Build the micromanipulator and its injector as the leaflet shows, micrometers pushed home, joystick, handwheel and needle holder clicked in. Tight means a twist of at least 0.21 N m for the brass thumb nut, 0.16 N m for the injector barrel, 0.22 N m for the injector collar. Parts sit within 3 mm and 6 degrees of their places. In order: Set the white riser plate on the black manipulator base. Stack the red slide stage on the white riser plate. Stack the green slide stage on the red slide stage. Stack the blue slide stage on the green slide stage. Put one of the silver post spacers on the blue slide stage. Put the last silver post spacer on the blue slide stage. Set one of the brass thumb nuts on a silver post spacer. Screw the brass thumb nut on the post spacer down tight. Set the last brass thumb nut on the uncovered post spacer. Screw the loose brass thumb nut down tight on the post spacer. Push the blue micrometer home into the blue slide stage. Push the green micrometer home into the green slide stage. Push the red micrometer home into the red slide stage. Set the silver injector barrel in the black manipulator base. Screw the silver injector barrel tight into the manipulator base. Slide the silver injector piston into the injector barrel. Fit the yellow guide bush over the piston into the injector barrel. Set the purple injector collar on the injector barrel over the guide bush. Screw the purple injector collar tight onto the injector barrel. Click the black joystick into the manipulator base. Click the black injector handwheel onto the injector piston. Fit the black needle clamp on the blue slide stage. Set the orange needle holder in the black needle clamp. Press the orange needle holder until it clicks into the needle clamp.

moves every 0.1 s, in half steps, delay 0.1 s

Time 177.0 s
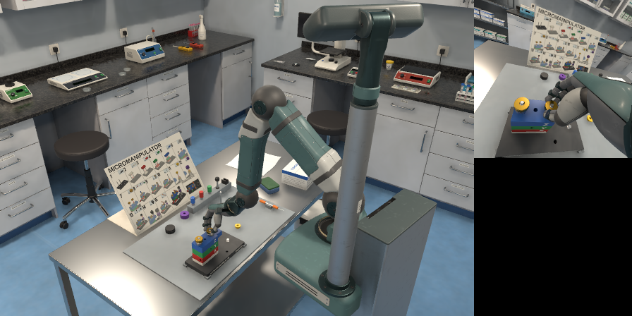C529 R473742558467593483454500589016t515532624i525560624m505566625e520608532

Rt492496500i501502500m500501500
Rt492495500i501505500m499504500
Rt492494500i500506500m500506500
Rt496487500i500513500m501512500
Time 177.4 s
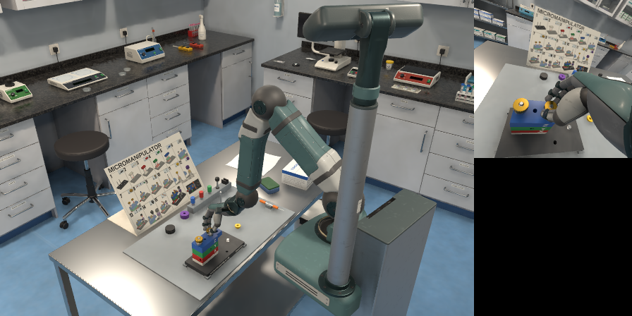C529 R473742558467593483455500589025t514527624i526565625m504569625e521608533

Rt499487500i499514500m501506500
Rt501492500i499508500m501503500
Rt502499500m501499500
R500500500
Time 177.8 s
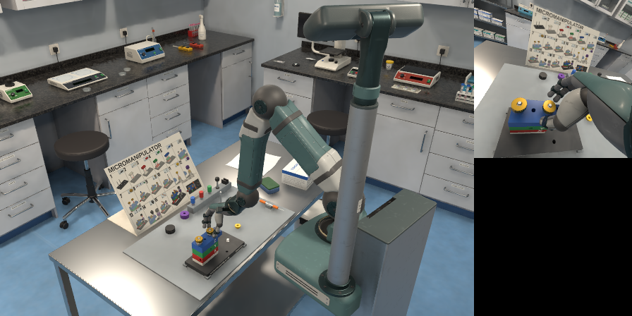C529 R474742558467593483455500589044t514517624i525576625m506576625e521607533

R500494500i499499501
R500470500
R498446510
R486454548504500495500
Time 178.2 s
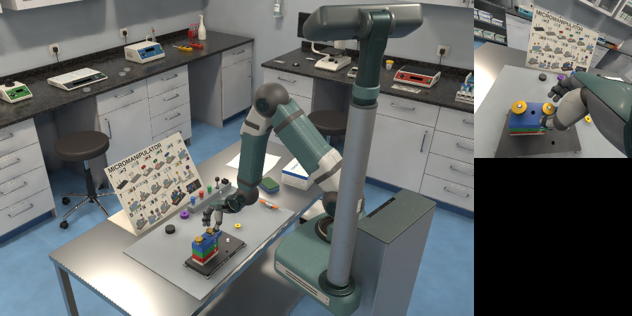C529 R473736559467593484455500589043t515518624i524575626m506575625e524603530

R470478592507498490500
R458502619508498486500
R457512627507498488500
R459518628509498489500
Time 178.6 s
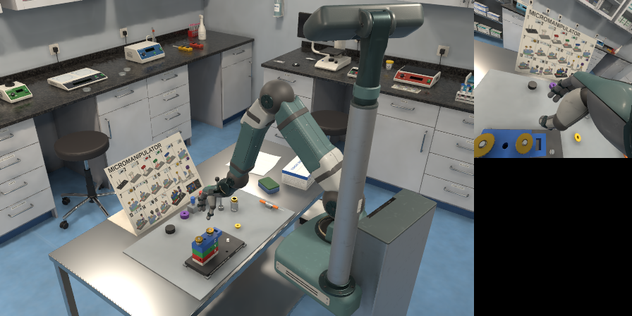C529 R466735581475596488454500589043t515518624i524575626m506575625e525606536

R461520629509496489500
R461524629507496488500
R461528627507494490500
R461532627507494490500
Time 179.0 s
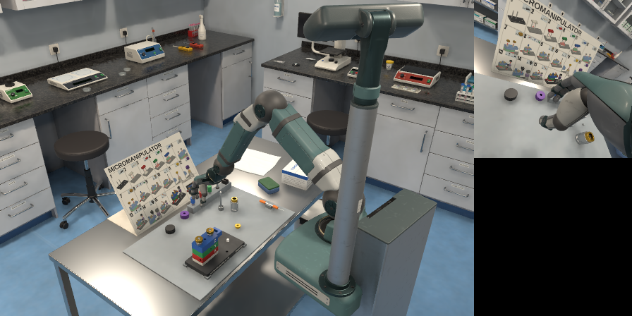C529 R457740610485599492450500587043t515518624i524575626m506575625e522620548

R464536622507492490500
R468540606508492491500
R474542582508492492500
R487534547
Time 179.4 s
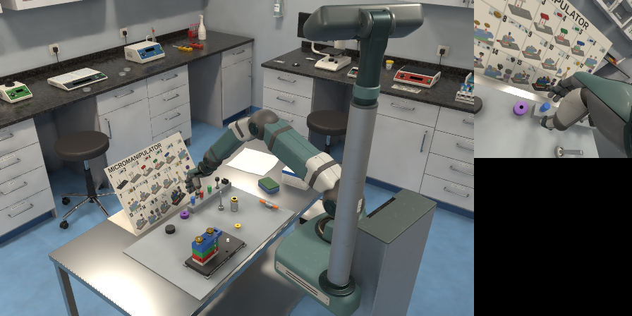C529 R451747629492600494446501584043t515518624i524575626m506575625e518640557

R497526518503498499500
R501516503
R500512500
R500506500
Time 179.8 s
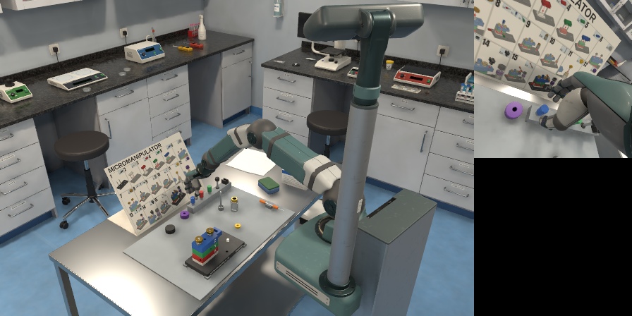C529 R450752631493600495445500584043t515518624i524575626m506575625e518645558

hold
hold
R502514496501500503500t501505501i500495500m500495500
R500526496
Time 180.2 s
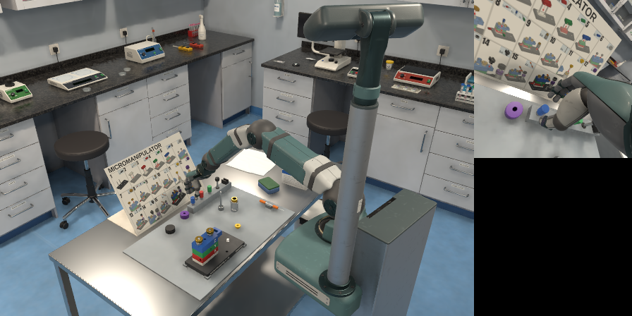C529 R451754631492600496445499584038t515520624i524573626m506573625e518646558

R500530496t500504500
R500522500t500503499i500497499
R500512500t500501500i500499500
hold
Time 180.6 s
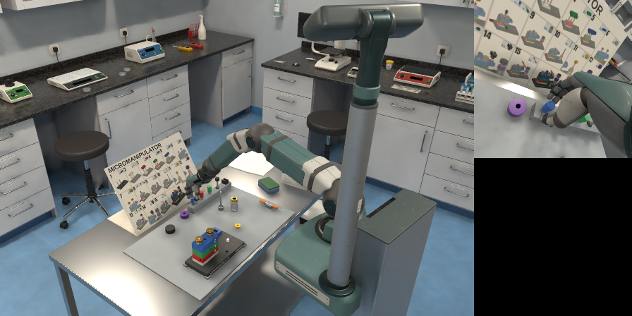C529 R450757631492600496445499584032t515523624i524570625m506570625e517649559

R500500500i500501500
hold
Rt500506500i500495500m500495500
Ri500496500
Rt500506500i500495500m500495500
Rt500505500i500495500m500495500
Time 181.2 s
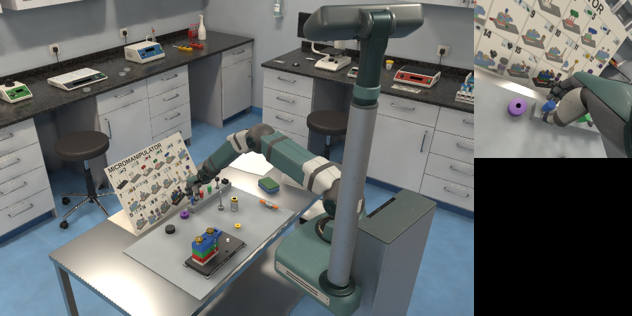C529 R450757631492600496445499584023t515528625i524566625m506566625e517649559

Rt500505500i500495500m500495500
Rt500505500i500495500m500495500
Rt500505500i500495500m500495500
Rt500500499i500495500m501500500
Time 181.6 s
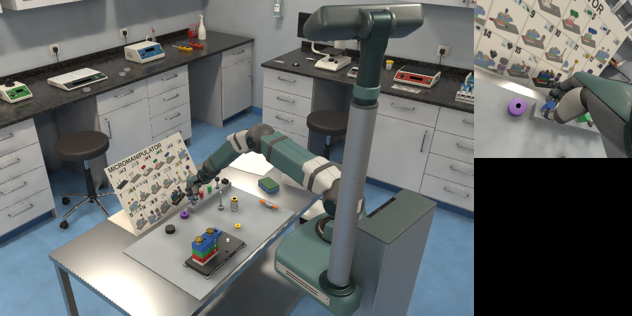C529 R450757631492600496445499584013t515533625i524560626m506561626e517649559

Rt500508498i499497499m500497499
Rt501515495i499495498m500494497
R500496500m499494497
R500478500
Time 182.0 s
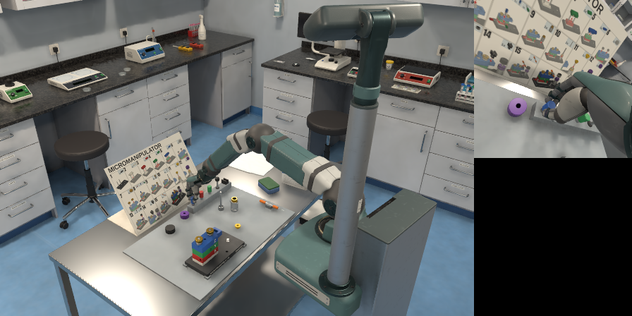C529 R450757631492600496445499584011t515534624i524560626m507561625e517649559

R502456496i499494498
R507438479t501512496
R512430457500496500500m500493497
R519430423500494500500t501513496i498493497
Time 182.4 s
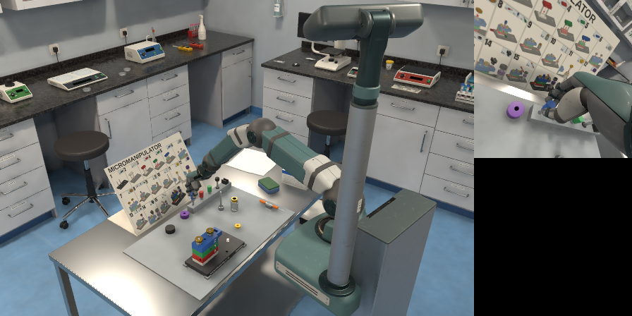C529 R452746627491600496445499583011t515535624i524560626m506561625e519637556

R524434397498492499500t502515495m500492497
R528442382498490499500t502517494i498492497m500491496
R529450375499488497500
R530458374499486497500
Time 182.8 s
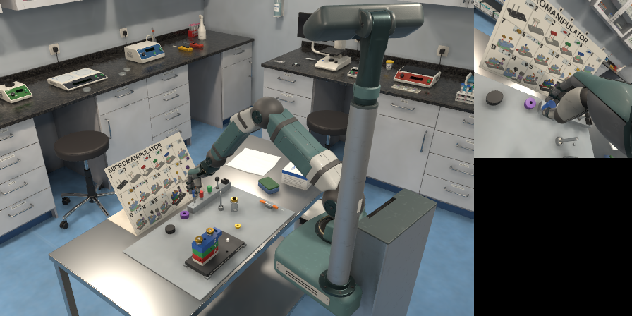C529 R457734604492600496439498579010t516535624i523560625m507560625e522615544

R529462371499486497500
R529466369498486499500
R529472369498484499500
R528480366497482497500
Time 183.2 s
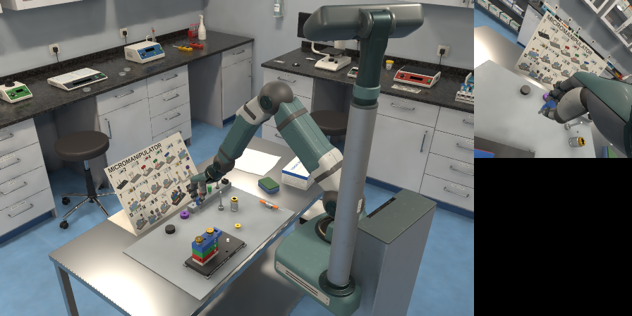C529 R463726577492600495431498572010t516535624i523560625m507560625e527601531

R527492368497480497500
R523512388498482499500
R517528414498486499500
R508530451
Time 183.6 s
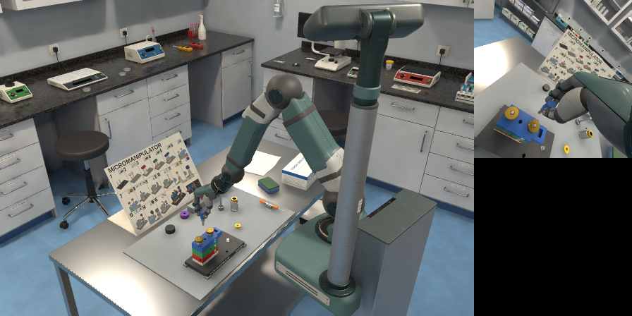C529 R469728555494600494423499563010t516535624i523560625m507560625e528596522

R500522478
R499512493
R499508497
hold
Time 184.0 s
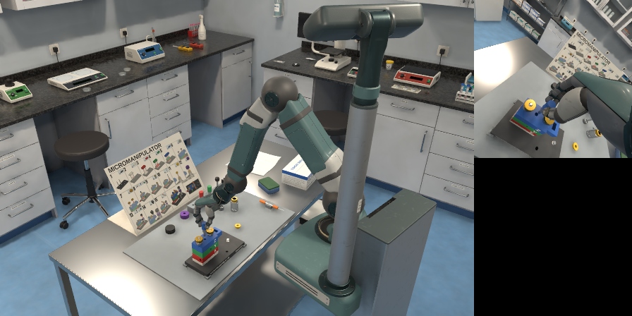C529 R469731553494600493422500563010t516535624i523560625m507560625e526598523

R498502499
R500502500
hold
hold
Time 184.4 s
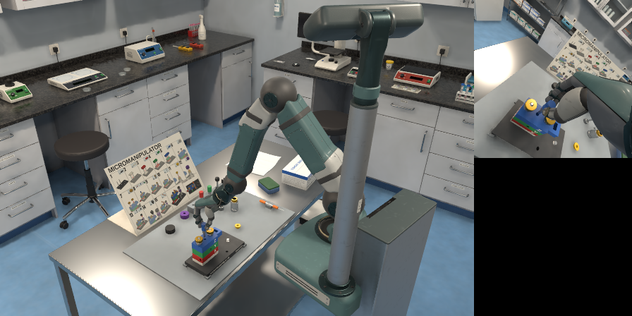C529 R469732552494600493422500563010t516535624i523560625m507560625e526598523

hold
R501506498503498499500
R501514498503496499500
R501518498503496499500
R500516500
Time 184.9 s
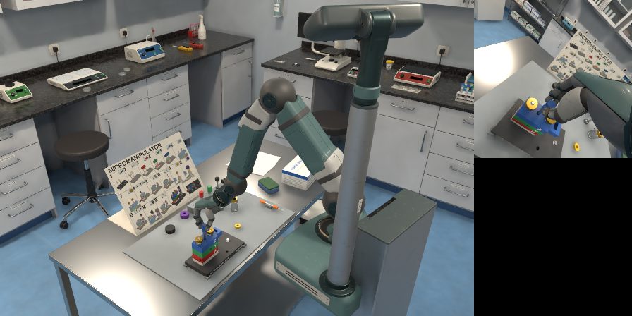C529 R469734552495600494421500561010t516535624i523560625m507560625e524600524

hold
hold
R501500498
hold
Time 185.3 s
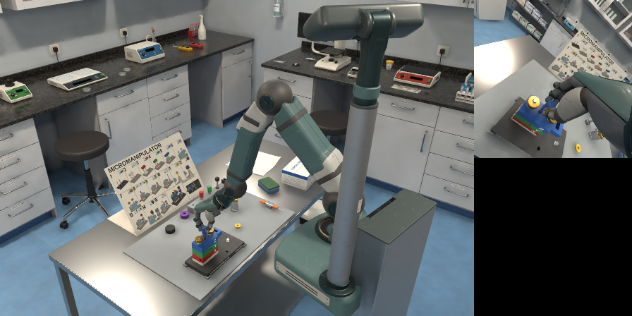C529 R469735552495600494421499561010t516535624i523560625m507560625e523601524

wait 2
R502510501
R502520501
R500522500
R500516500
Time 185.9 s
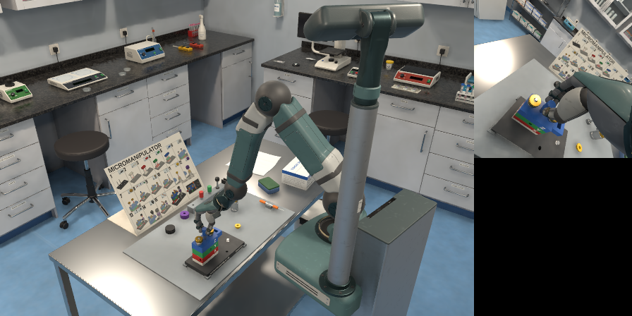C529 R469739552495600494421500561010t516535624i523560625m507560625e521603526

R500508500
hold
hold
Rt500509497i500496498m499495498
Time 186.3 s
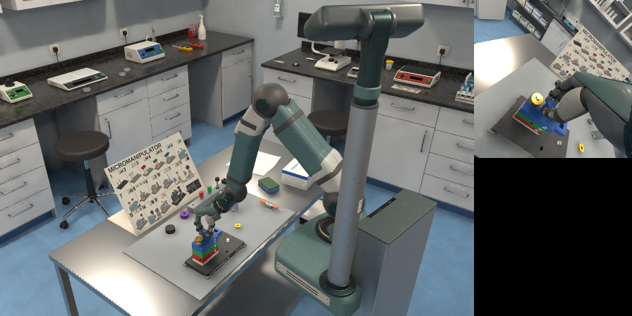C529 R469739552495600494421499561010t516535624i523560625m507560625e521604526

Rt500501500i500500501m500500501
Rt500498500i500502500m500502500
Rt500496500i499504500m501504500
Rt500490499i500510499m500510499
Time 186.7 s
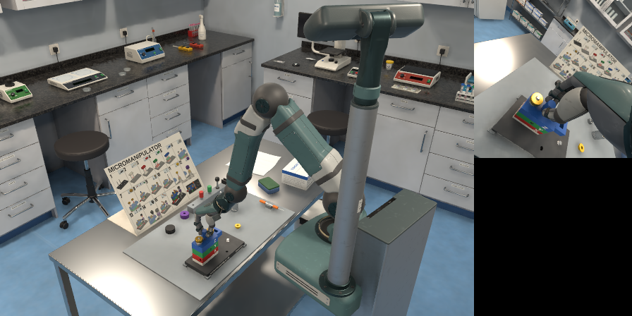C529 R469740552495600494421500561017t516531624i523563625m507563625e520604526

Rt500490500i500510500
Rt500493500i500506500m500506500
Ri500501500m500501500
R500484500
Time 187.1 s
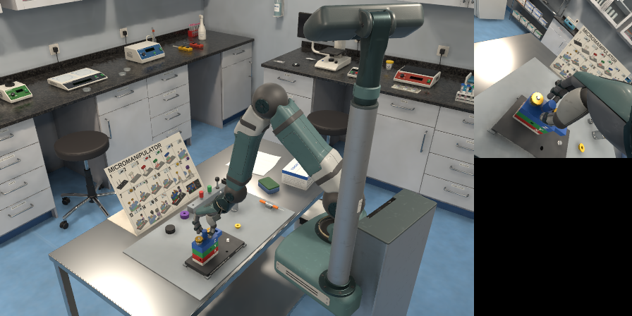C529 R469740552495600494421499561033t516523624i523571625m507571625e520604526

R499456502
R500446526499506502500
R501464570500516504500
R497490610500524504500t500501500
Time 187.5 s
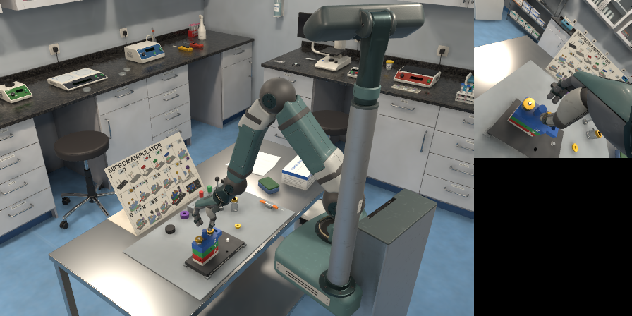C529 R469731561493600495425498567033t516523624i524570625m507570625e526599525

R497506629500526504500
R499512632500526504500
R501514631500524504500
R500516633502522505500
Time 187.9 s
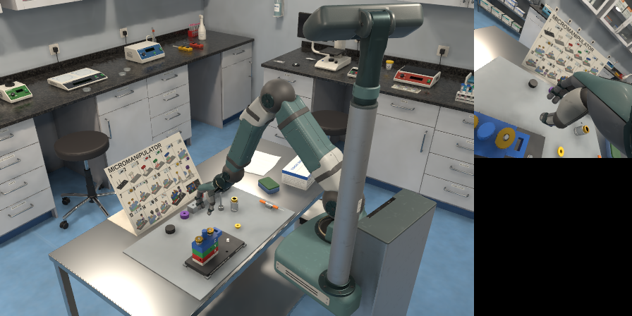C529 R468733588489599496439496579032t516524624i524570625m507570625e526606537

R501518635502522505500
R502522633502520505500
R500522633502520505500
R501524631504518506500
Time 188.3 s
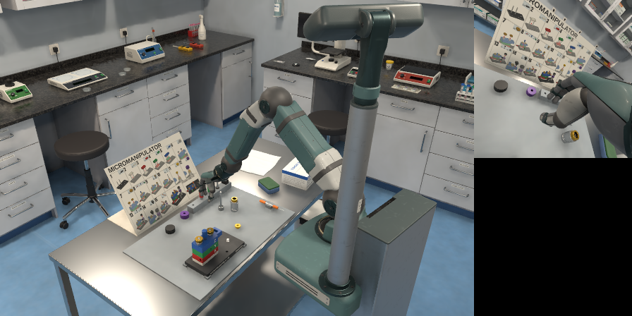C529 R467737611486599498449495586032t516524624i524570625m507570625e526617549

R501524631504516506500
R501528631504516506500
R502530629504516506500
R500534617504514506500
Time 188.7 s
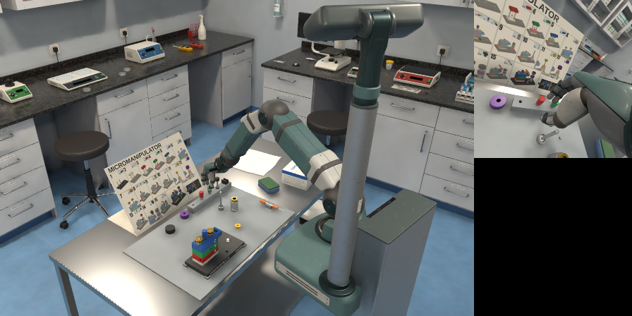C529 R467744641482598502461491592032t516524624i524570625m507570625e527633560

R500536598502510505500
R502536568503508503500
R501530533
R502520510
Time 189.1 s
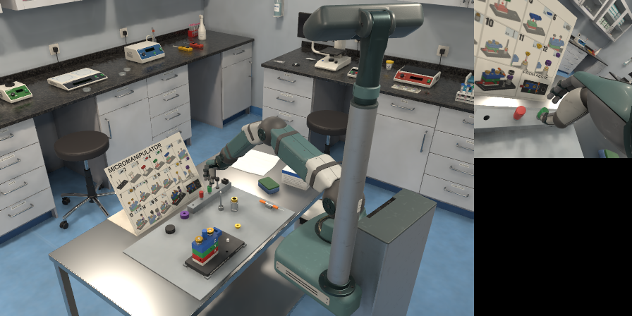C529 R467750653481598503465490593032t516524624i524570625m507570625e527648566

R502512501
hold
R500504500
hold
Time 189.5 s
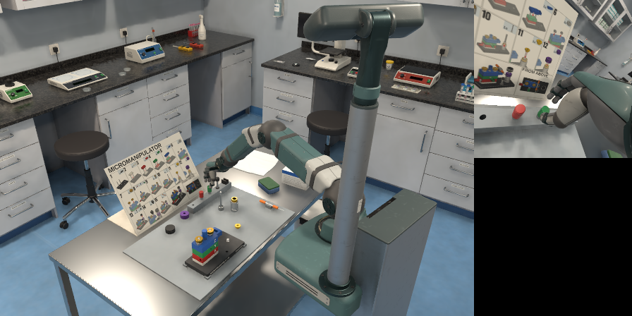C529 R467752653480598504466490593032t516524624i524570625m507570625e527649566

R500500500
hold
R500508500
R501522498502498501500
R502530496
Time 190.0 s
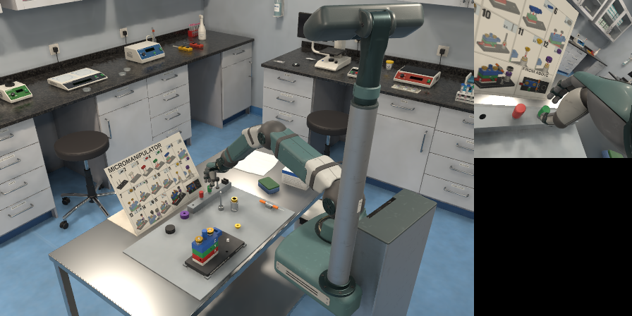C529 R467754653480598504465489593032t516524624i524570625m507570625e527651566

R501528498
R500518500500500500500
R500508500
hold
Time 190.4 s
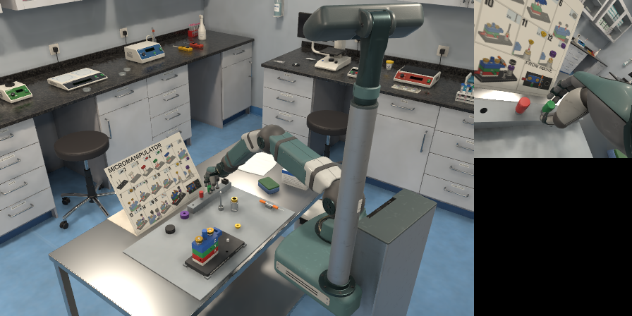C529 R467758653480598505465489593032t516524624i524570625m507570625e527654567

hold
Rt499504500i500496500m500496500
hold
Rt500504500i500496500m500496500
Rt500504500i500496500m500496500
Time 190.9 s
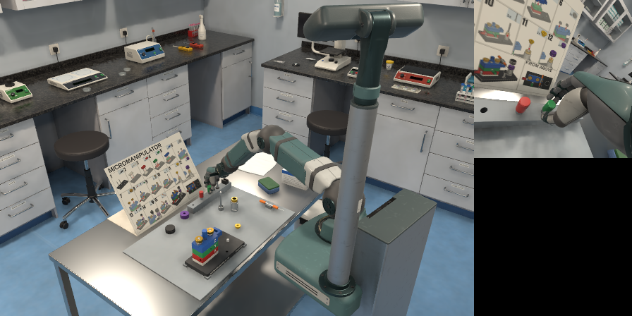C529 R467758653480598505465489593024t515527624i524567625m507567625e527654567

Ri500496500m500496500
Rt500503500i500496500m500496500
Rt500503500i500496500m500496500
Rt500504500i500496500m500496500
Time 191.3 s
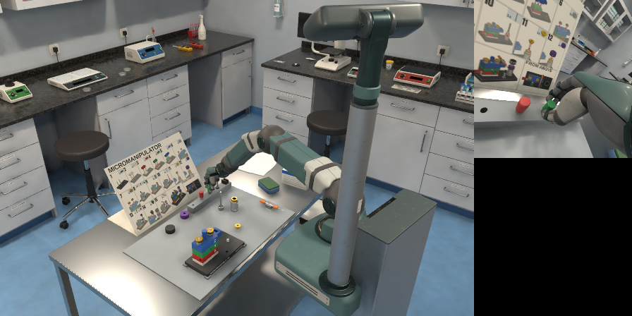C529 R467758653480598505465489593016t515531624i524562625m507562625e527654567

Rt500504500i500496500m500495500
Rt500501500i501500500m499500500
Rt500507498i499498499m499497499
Rt501514495i499494498m499495497
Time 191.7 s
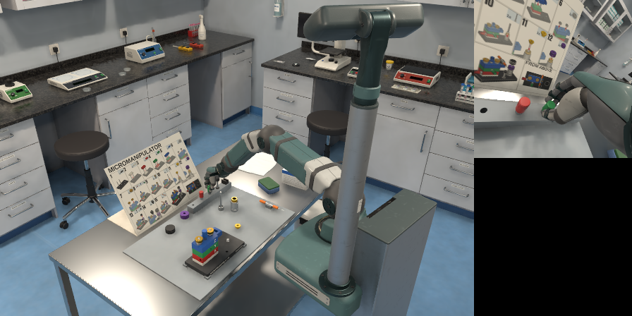C529 R467758653480598505465489593013t515533624i524560625m506561625e527654567

R500498500t502518494i498492497m500492496
R500478500t502516494i499492497m500492496
R501456498t501516495i498491497m500491496
R502438490504494495500
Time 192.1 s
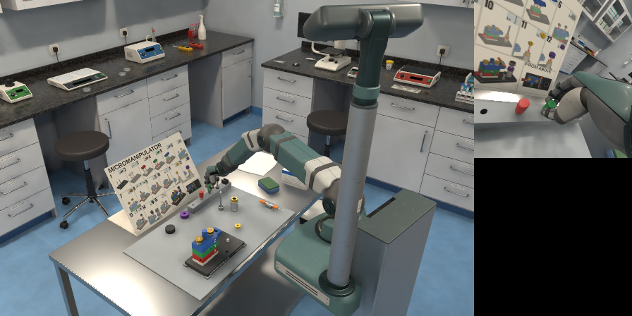C529 R467754652480598505465489593010t515534624i524559625m506560625e527650566

R504432476507484488500
R508436451516468477500
R511444427523454466500
R512454410526446463500
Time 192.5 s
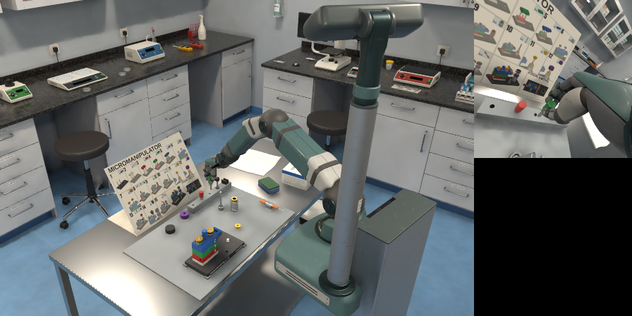C529 R469741644493599513444486582011t515534624i523559625m506560625e528633561

R514464400527444462500
R517472394527442462500
R517478392529442462500
R518482390528442464500
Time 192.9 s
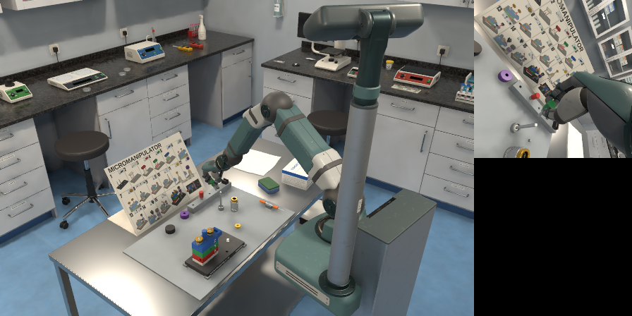C529 R473734623510593534414491550011t515534624i523559625m506560625e528617550

R519488389528442464500
R521492389530442465500
R523496390532442466500
R523498390531442468500
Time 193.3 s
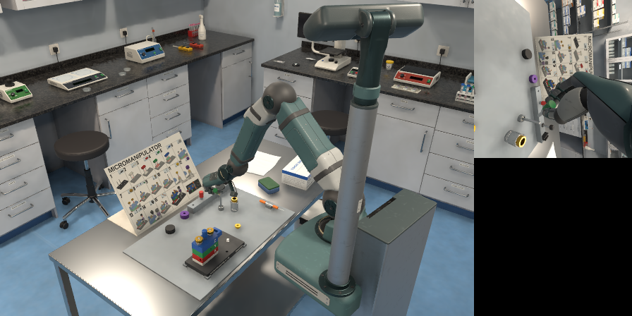C529 R478731601512580559401508510011t515534624i523559625m506560625e529607540

R522502392533442468500
R523506395538442473500
R525510400542444479500
R525514404547448487500
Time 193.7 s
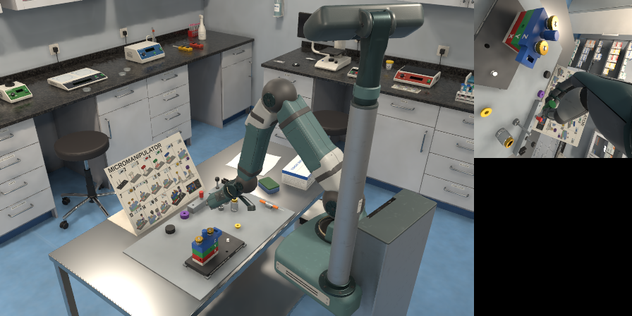C529 R482731580497559580408529475011t515534624i523559625m506560625e526603533

R524520408550450495500
R522524412555454499500
R523526414558456503500
R522530418559458503500
